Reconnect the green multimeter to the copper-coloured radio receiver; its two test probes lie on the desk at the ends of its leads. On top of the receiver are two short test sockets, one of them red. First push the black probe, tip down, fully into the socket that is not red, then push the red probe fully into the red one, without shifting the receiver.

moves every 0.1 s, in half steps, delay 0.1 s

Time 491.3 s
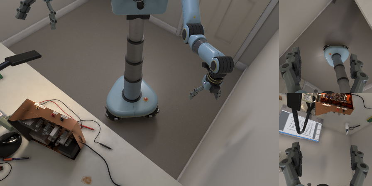C556 R415632413477576439597513479104e369604499 L595699384500600501401500485104e583667458

hold
R500500500499502498500
R500500494496506495500
R499504485490514491500
R497506475484522485500
R499508468478530476500 L501498502
R500512461473534469500
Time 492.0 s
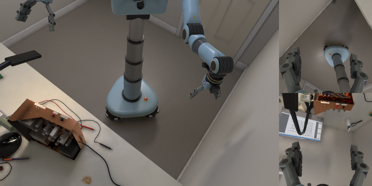C556 R414632410476573437595506470104e370602499 L595699384500600501401500485104e583667458

R503514458472536466500
R507516457471532464500
R512516459473528463500
R516520464476524464500
R517518470479520467500
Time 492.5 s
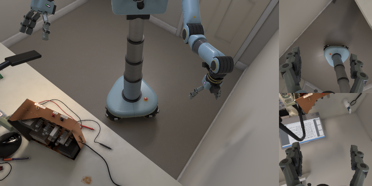C556 R415637399476565428580470447104e372595497 L595699384500600501401500485104e583667458

R517516478484514474500
R514510486490508480500
R508506493496502489500
hold
hold
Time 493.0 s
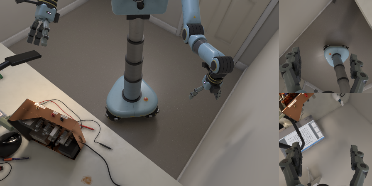C556 R418640394480560423565449443104e375589494 L595699384500600501401500485104e583667458

hold
hold
hold
R501504502498506488493
R503510501495512476484
R504514499494516468500
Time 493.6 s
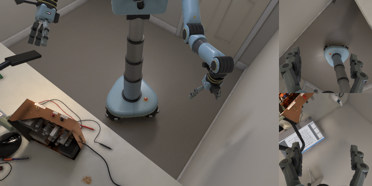C556 R418641394482561423561445442104e374591494 L595699384500600501401500485104e583667458

R504514499494518466475
R507514497495520464500
R510514498494520462467
R510514498495518464500e488588492
R512516498495518464474e488614492
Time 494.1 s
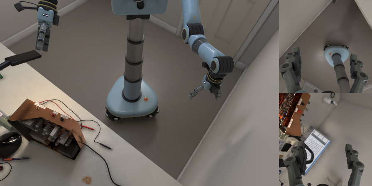C556 R420644393488561422531428438081e370605493 L595699384500600501401500485104e583667458

R511514496497518463500e498576490
R513514495497520463490e499530498
R516512496497520463500e500536496
R518514495498522460484e503568490
R519516493498522456500e514596482
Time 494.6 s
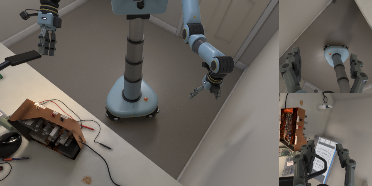C556 R424648392495561421495421439050e369622491 L595699384500600501401500485104e583667458

R520516490499526453480
R524520491500530449500
R528518489500532444490
R531522486501536440500
R532522483503538439500
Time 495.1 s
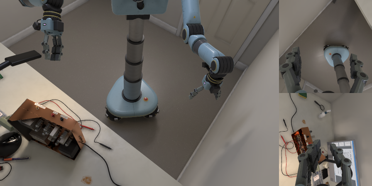C556 R429653389503562421448434446024e375647486 L595699384500600501401500485104e583667458

R533522481504540438500
R533522481506542438500
R535522480508542437500
R535522480509544439500
R535522478510544441500
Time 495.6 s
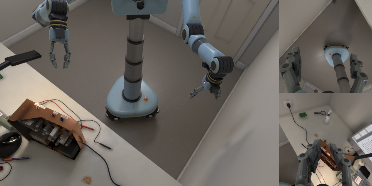C556 R438658384509562422407477472024e391670477 L595699384500600501401500485104e583667458

R536524478510544441500
R538524475512546442500
R539522474512546442500
R541522474515546443500
R539524474515548443500
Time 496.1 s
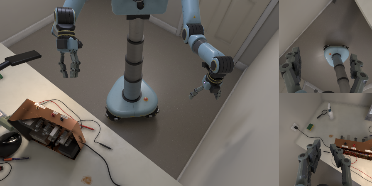C556 R447664377511565425405529511024e412684469 L595699384500600501401500485104e583667458

R539522474515548445500
R541522472515550445500
R541522472516550447500
R542524471516550447500
R543524473517552449500
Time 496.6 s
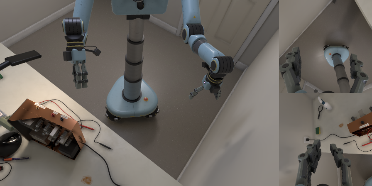C556 R457670370512570429442563552024e433689462 L595699384500600501401500485104e583667458

R543524473517552449500
R543522473516552451500
R541520474516550453500
R541518478516546458500
R538516481514542465500
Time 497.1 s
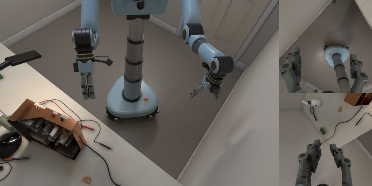C556 R468676362513575435500566575024e449688458 L595699384500600501401500485104e583667458

R531514486511536472500
R526510490509528477500
R513504495506516487500
R504500499
hold
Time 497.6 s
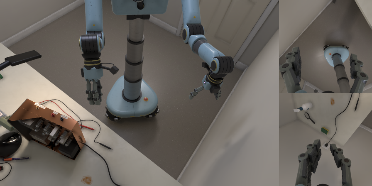C556 R474679359512578438531556577024e457686455 L595699384500600501401500485104e583667458

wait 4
R499498503
hold
hold
hold
R500500500 L500502500
R500506500e499508503 L500506500e500506500
R501514502e499516503 L499512503e500514500
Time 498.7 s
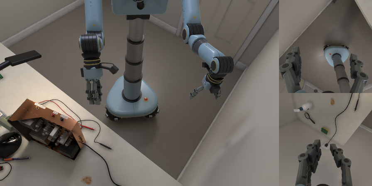C556 R474679359512578438531556577024e457686455 L595699384500600501401500485104e583667458

R501522502e499526503 L499520503e500524500
R501528502e498532501 L500528500e500530500
R500536500e498538501 L500536500e500538500
R500542500e498544501 L500542500e500544500
R500548500e499548503 L501550502e500548500
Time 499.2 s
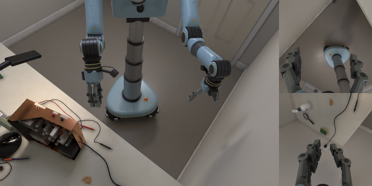C556 R474685359512578438531556577024e457692455 L595706384500600501401500485104e583673458

R499554503e498552505 L501556502e499550503
R501552502e498550505 L501554502e501550502
R500546500e499548503 L498546501e500548500
R500544500e498546501 L498544501e500546500
R498542501e498546501 L500540500e499544498
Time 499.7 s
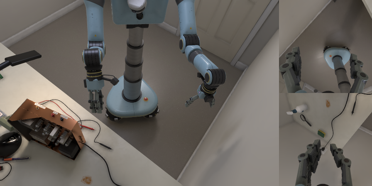C556 R474698359512577438531556577024e457704456 L595719384500600501401500485104e583685458

R499542503e498546501 L501542502e500546500
R501540502e499544498 L500540500e501544497
R501544502e500546500 L500546500e500546500
R500542500e499546498 L500544500e499546498
R500544500e499548498 L501548502e500548500
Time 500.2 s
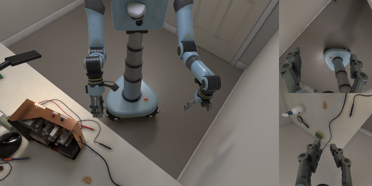C556 R474709360512578438531556577024e457715456 L595730384500600501401500485104e583697458

R500542500e499546498 L499548503e499548498
R501542502e500546500 L499550503503500501500e499546498
R500544500e498548501 L499552503e499546498
R500546500e498548501 L501554502e499548498
R500546500e497546499 L501554502502500499500e500550500
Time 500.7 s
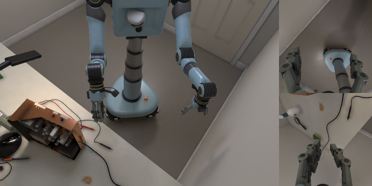C556 R474720359512577438531556577024e457727455 L595742384500600502401500485104e583709458

R501542502e499546498 L501550502e499548498
R501540502e499546498 L498550501e499548498
R500540500e499546498 L498550501503500501500e499548498
R500544500e499548498 L499556503e501550497
R498544501e499548498 L501556502e502552499
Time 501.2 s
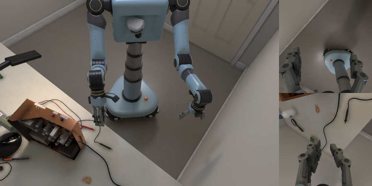C556 R474731359512577438531556577024e457738455 L594756384500600503401500485104e583721457

R499546503e497548499 L501558502502500499500e500552500
R501542502e499546496 L499554503503500501500e499550498
R500544500e499548498 L499558503503500501500e499552498
R500542500e499548496 L501558502503500501500e500552500
R500544500e499548496 L501560504e499552498
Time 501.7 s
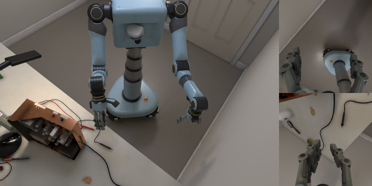C556 R474743359512578438531556577024e457750454 L594770385499600505401500485104e583734457

R500542500e499548496 L500558504503500501500e499552498
R500544500e499548496 L500560504504500500500e499552498
R501544502e499550496 L500562504e499552498
R501544502e499548496 L499560503504500499500e499552498
R501542502e499548496 L499560503503500501500e499554498
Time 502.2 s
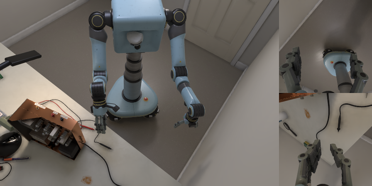C556 R474754359512578438531556577024e457763453 L595786385499600508401500485104e583747457

R500544500e499550496 L500562504503500501500e499554498
R500542500e499548496 L500564504504500500500e500556500
R500538500e500546494 L500560504e499554498
R498532501e498544490 L498550505503500501500e500552496
R500524500e498538490 L500538504503500501500e501546497
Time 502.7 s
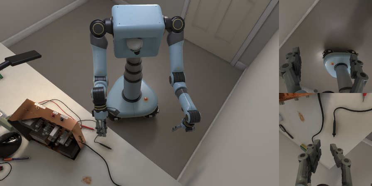C556 R474765359512578438531556577024e457775452 L594801386499599512401500485104e583760456

R501516502e500526494 L499528503e501530497
R501508502e499514498 L500516500e499514498
hold
hold
hold
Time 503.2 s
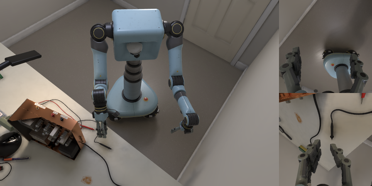C556 R474768360512577438531556577024e457780451 L594808387498599513401500485104e583767456

R500510496506502500500
R501518491515504501500
R501528485529508502500
R501534485536510504500
R501532485532508505500
R500524489525506503500
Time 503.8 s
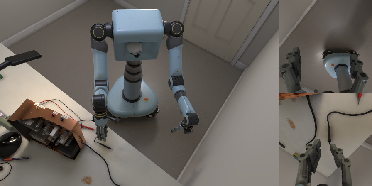C556 R474774357509587451534543583024e460775445 L594808387498599513401500485104e583767456

R500512496513504501500
hold
hold
hold
hold
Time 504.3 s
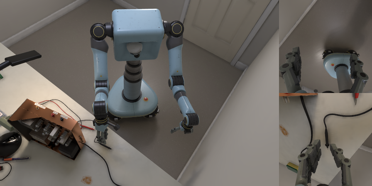C556 R474777355506592462536534587024e461771441 L594808387498599513401500485104e583767456

hold
R500514496504500500500
R501530491510502503500
R501544487514502503500
R503546486513502501497
R501540487509500501500
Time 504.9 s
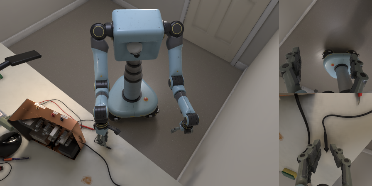C556 R475783353505595468537528589024e462770440 L594808387498599513401500485104e583767456

R501528491
R500518496500500500500
R501512497500500500493
R499508498
hold
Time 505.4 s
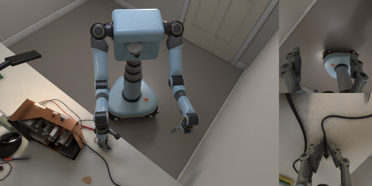C556 R475789351505596471536525590014e462768439 L594808387498599513401500485104e583767456

hold
R499506498500500500486
hold
hold
hold
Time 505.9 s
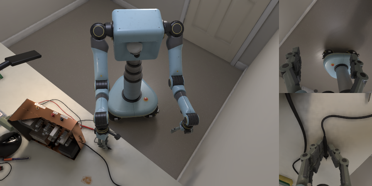C556 R475789351505596471536525590009e462768438 L594808387498599513401500485104e583767456

hold
hold
R499496503
R498486505
R497470510
R498458511
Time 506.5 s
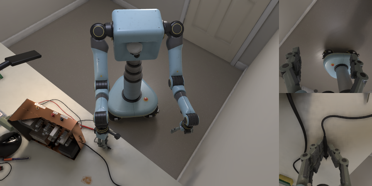C556 R475788351505596471536525590009e462768439 L594808387498599513401500485104e583767456

R499458509
R500468506
R499480503
hold
R500498500
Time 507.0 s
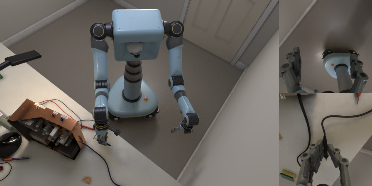C556 R474780353505596471536525590009e462767437 L594808387498599513401500485104e583767456

hold
hold
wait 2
R501490502e501494502 L500490500e500490500
R501474502498502501500e499478503 L500474500e500474500
R498456501e500458504 L500456500e500456500
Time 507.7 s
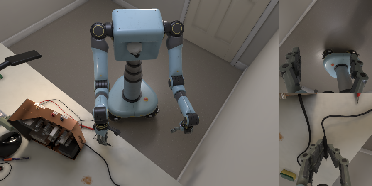C556 R475779353505596471536525590009e462766437 L594807387498599513401500485104e583767456

R498444501e499446503 L501444502e498446501
R498440501e498442501 L500440500e500444500
R501450502e499448503 L500450500e499448503
R501458502e498452505 L500458500e499450503
R501462502e498454505 L499460503e499452503
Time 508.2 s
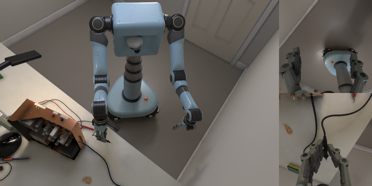C556 R474766353504595471537526589009e462754437 L594794386498599512401500485104e583754456

R500458500e498452505 L499458503e499450503
R500456500e498450505 L499456503e499450503
R500456500e498450505 L500456500e499448503
R501456502e498452505 L500458500e499448503
R501458502e498452505 L500460500e499448503
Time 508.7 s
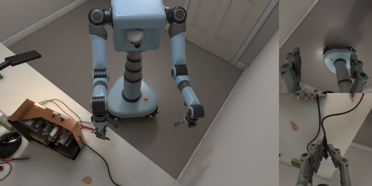C556 R474756353504595471537526589009e462741438 L594783387498599513401500485104e583741456

R501466502e498454505 L501466502e499450503
R499480503e498468505 L501478502e499462503
R498494501
hold
hold
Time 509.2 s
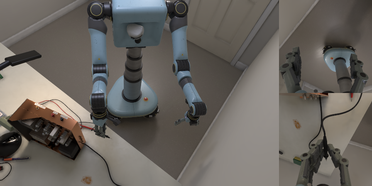C556 R474751353504596471537526589009e462732440 L594778387498599513401500485104e583731457

hold
R501496502
hold
hold
R497496503498496501500
R493492509495494504500
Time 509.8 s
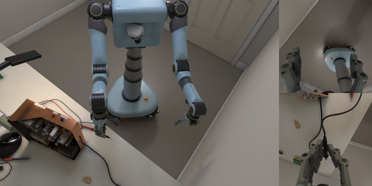C556 R475750353504595471537526589009e462733440 L594778387498599513401500485104e583732457

R487486516491488510500
R481480522484480515500
R474474527482476520500
R470472528481474522500
R470470528481474524500
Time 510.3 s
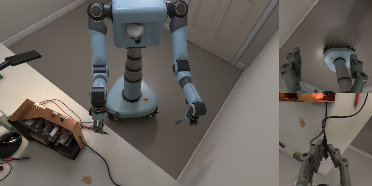C556 R471747357500592461523538590009e461739444 L594778387498599513401500485104e583731457

R472470528480474527500
R472468528481476529500
R471468526483478530500
R471468524483478530500
R470468522484478532500
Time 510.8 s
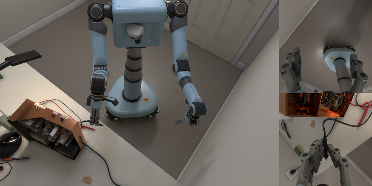C556 R464739364490583445493554584009e461747452 L594778387498599513401500485104e583731457

R469466520484478532500
R468464518487478533500
R468466517487480533500
R469464514487482535500
R468464512487482535500
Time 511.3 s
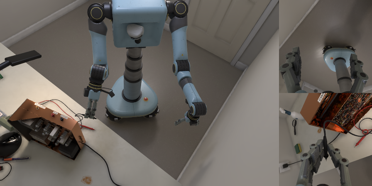C556 R456731369480571432462558572009e459751458 L594778387498599513401500485104e583731457

R469462509487482535500
R469464509487482535500
R469464508488484537500
R468462506491486538500
R467462504491486538500
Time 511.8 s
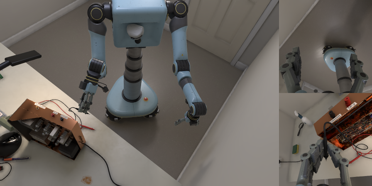C556 R448722372472556422435549558009e455754462 L594778387498599513401500485104e583731457

R469460503491486538500
R469462503491486538500
R469462503491488538500
R470462501491490538500
R470460501491490538500
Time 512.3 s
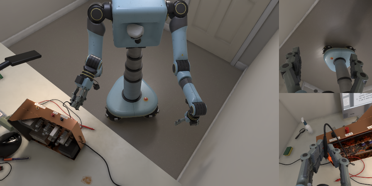C556 R440713372466540415416528546009e447755465 L594778387498599513401500485104e583731457

R472460500491490540500
R471468492494492534500
R471478481495496526500
R473490463495498515500
R475500452498498507500
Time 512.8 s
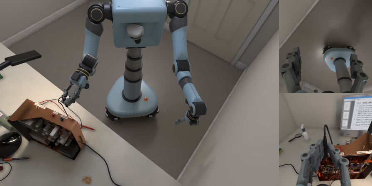C556 R433704371463524410408503539009e436754466 L594778387498599513401500485104e583731457

R480504454
R485506467
R494502483
hold
hold
